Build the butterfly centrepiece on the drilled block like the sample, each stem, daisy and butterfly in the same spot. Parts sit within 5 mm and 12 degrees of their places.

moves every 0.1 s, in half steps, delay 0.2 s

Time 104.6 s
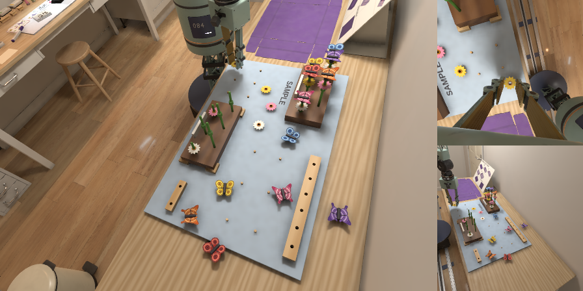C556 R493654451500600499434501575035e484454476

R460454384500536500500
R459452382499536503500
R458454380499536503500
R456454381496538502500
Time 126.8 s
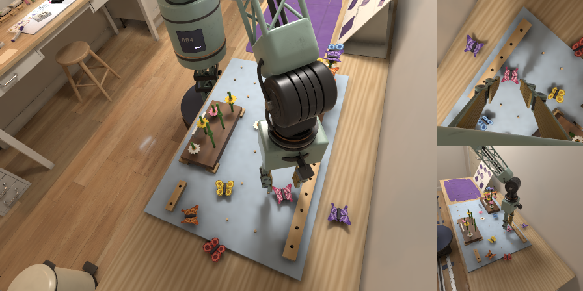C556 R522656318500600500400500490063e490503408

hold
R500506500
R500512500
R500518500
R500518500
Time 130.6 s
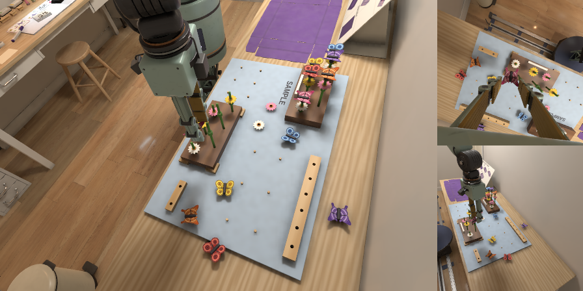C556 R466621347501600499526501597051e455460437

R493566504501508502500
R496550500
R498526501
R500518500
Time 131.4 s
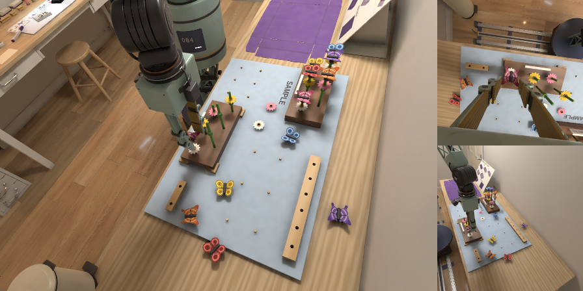C556 R462637350500600500541500591051e454466430

hold
hold
hold
R500502500
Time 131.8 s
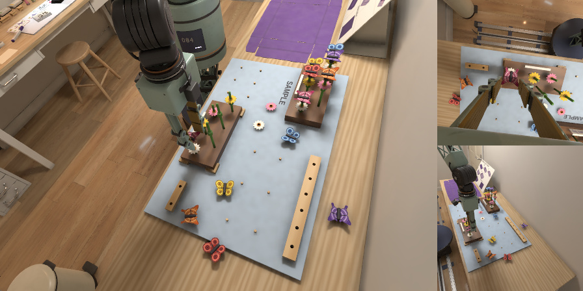C556 R462637350500600500541500591051e454466430

R498504501
R498508501
R498510501
R500512500
R500510500
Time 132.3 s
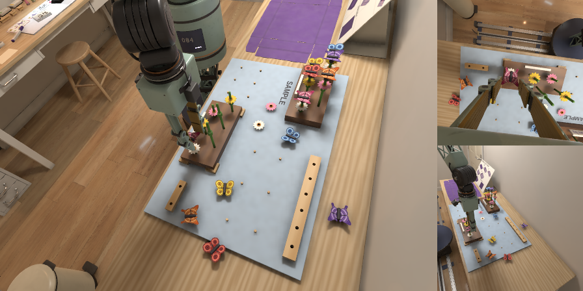C556 R461638350500600500541500591051e454467430

R500510500
R500512500
R500512500
R500512500
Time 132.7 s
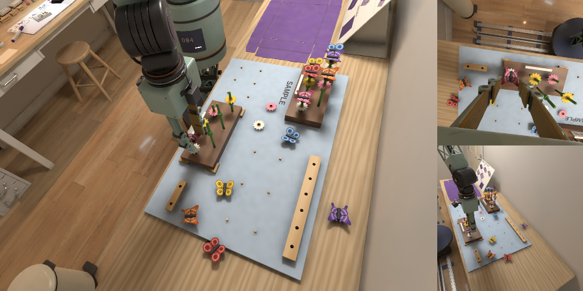C556 R461640350500600500541500591051e454468429

R500508500
hold
hold
hold
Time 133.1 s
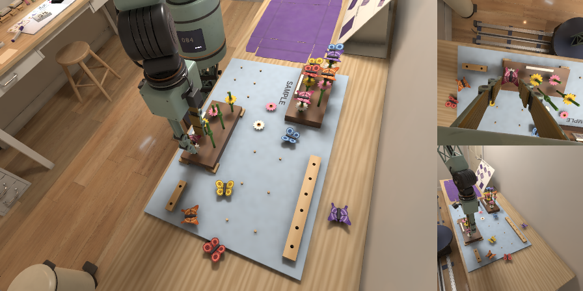C556 R461642350500600500541500591051e454469428

R500502500500500500516
hold
hold
hold
hold
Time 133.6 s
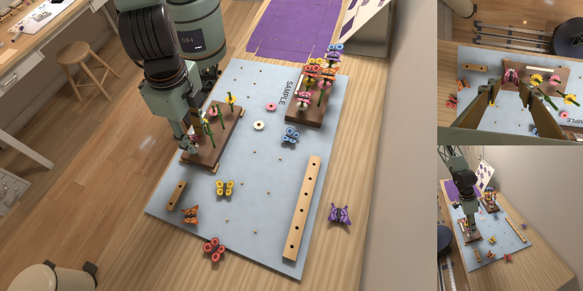C556 R462642350500600500541500591058e454469428

hold
R500492500
R500478500
R500456500
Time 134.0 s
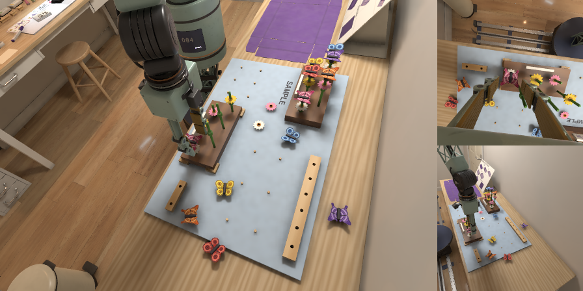C556 R461642350500600500541500591068e454469428

R500434500
R502432495500482500492
R509446487503452501500
R513470478503432501500
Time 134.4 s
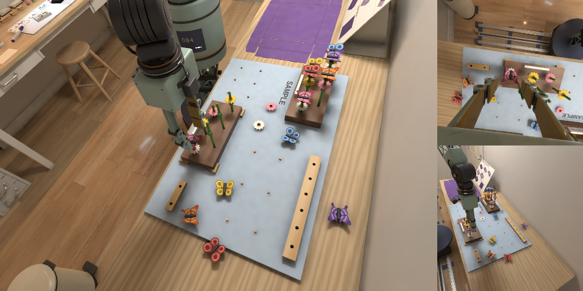C556 R462630350500600499537501593067e454463434

R515482477503426501500
R513490478500428500500
R514496479500430500500
R514500479500430500500
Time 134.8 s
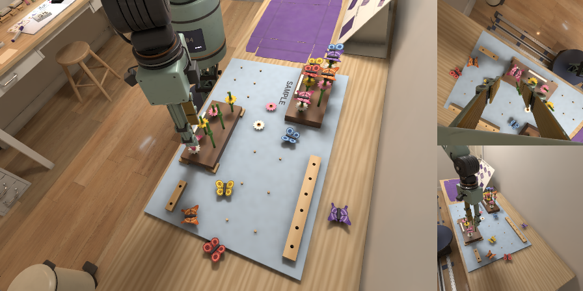C556 R464625345500600500487500599059e455463434

R514502479499430498500
R514510479499432498500
R512514479500432500500
R513522478500432500500
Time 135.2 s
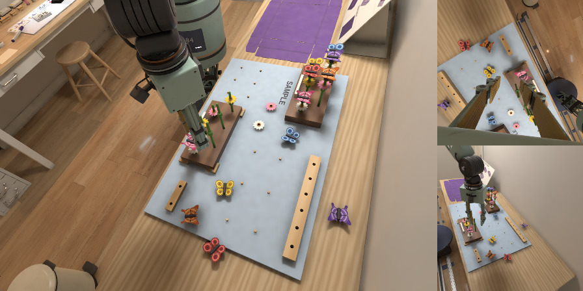C556 R467625341500600500440500580059e457466431

R512524479499432498500
R512528479497430499500
R513530480497430499500
R514528479498432501500
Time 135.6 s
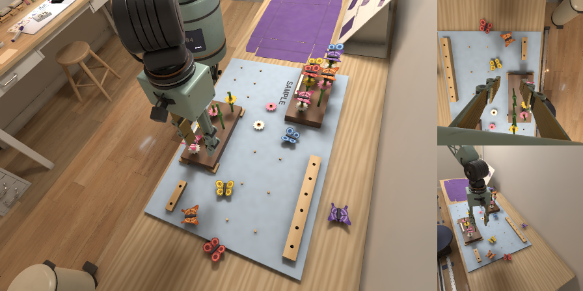C556 R470630337500600501409500541059e458471426

R512528479500432500500
R514528479500432500500
R513528480499430498500
R514528479497430499500
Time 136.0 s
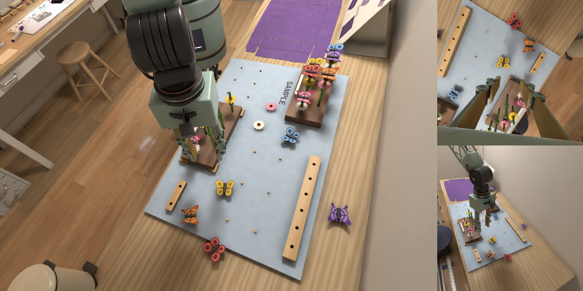C556 R472636333499600501400499498059e460475423

R513530478497432499500
R514528479497432499500
R513528480499432498500
R513528480500430500500
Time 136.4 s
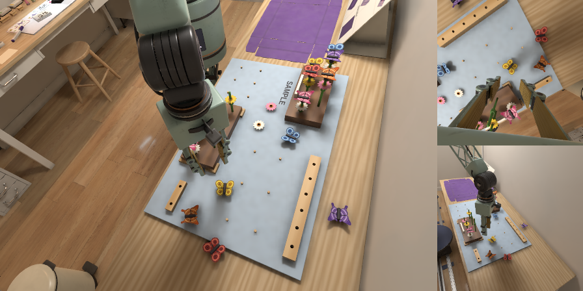C556 R476642328500600500417500445059e462482417

R512530479498430501500
R513530478497432499500
R513528480499432498500
R511532481499440498500
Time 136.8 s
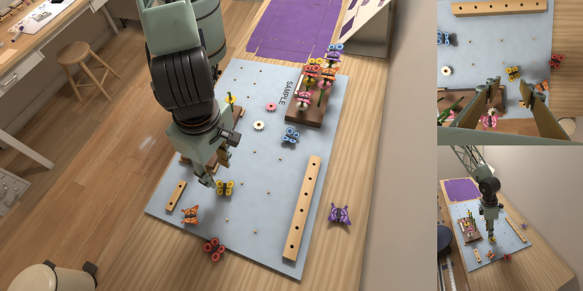C556 R478648324500600501454500411059e464488412

R509536487498452501500
R504532491497470499500
R503524496
R499512498
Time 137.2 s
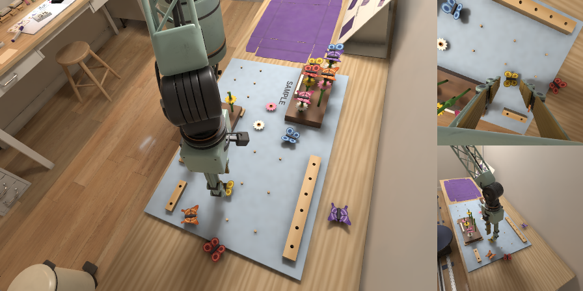C556 R480655321499600501487501401060e465493409

R500504500498500501500
hold
hold
hold
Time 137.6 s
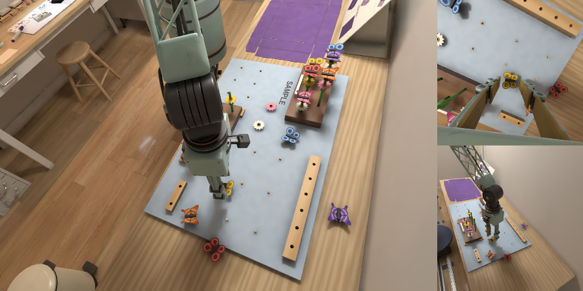C556 R480657320500600500490500401060e466495408

hold
R500506500
R502514499
R502520499
R501520502
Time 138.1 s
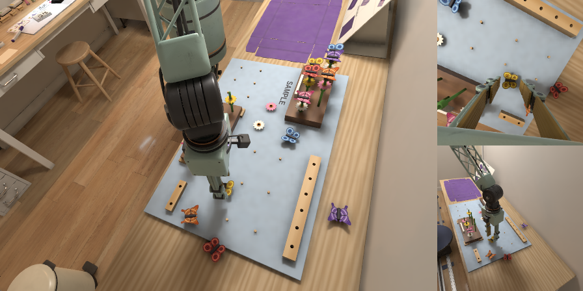C556 R480658320500600500490500401060e466495407

R501518502
R500516500
R500512500
R500506500
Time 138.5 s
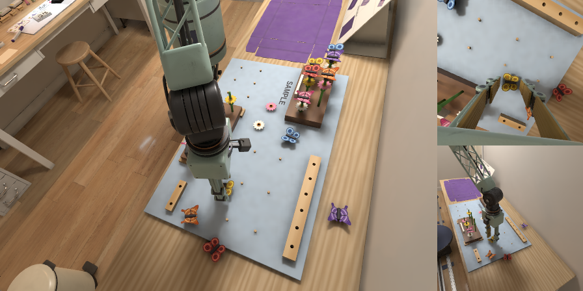C556 R480662320499600500490500401060e466498406

hold
hold
R500500500500500500484
hold
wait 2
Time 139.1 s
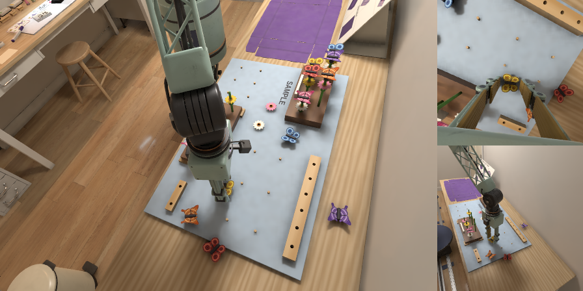C556 R480663320499600500490500401060e466498406

hold
hold
hold
hold
R500484500
